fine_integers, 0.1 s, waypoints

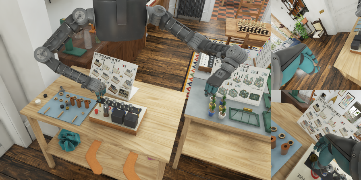R 218 -178 956, 0 -1 -100, -93 38 0, 44, tips 7 15 124, 23 75 126, 6 74 126, -10 41 66. L 652 371 1289, 2 -5 -100, -49 87 -5, 4, tips 15 -33 124, 16 -61 125, 7 -43 74, -10 -40 66. Base. Camera 1348 -143 1936, -76 15 -63, 17 98 3
21845,-17781,95610,17495,-26046,73,4405,721,1548,12420,2321,7478,12572,615,7428,12561,-1000,4055,6604,65220,37110,128942,-8033,30314,-839,439,1500,-3268,12403,1576,-6084,12533,661,-4330,7397,-997,-4014,6584,0,0,0

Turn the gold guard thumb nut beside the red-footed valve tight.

21409,-18383,95592,17343,-26181,71,4605,1342,1307,12437,2317,7473,12574,612,7593,12560,-999,4070,6555,65206,37068,128918,-8033,30349,-824,564,1512,-3314,12407,1518,-6004,12540,655,-4395,7301,-996,-4021,6581,-12,-8,-4
